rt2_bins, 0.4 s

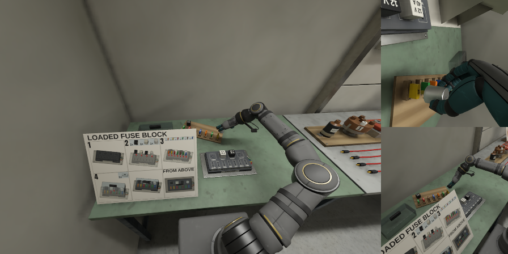R 551 -82 103, 54 11 -83, -20 98 0, 23, tips 13 21 105, 18 57 105, 3 57 106. Base. Camera 24 151 592, 75 -7 -66, -9 -100 0

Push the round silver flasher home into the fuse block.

0 62 97 129 127 134 164 228 128 128 128 128 128 128 128 128 128 128 128 128
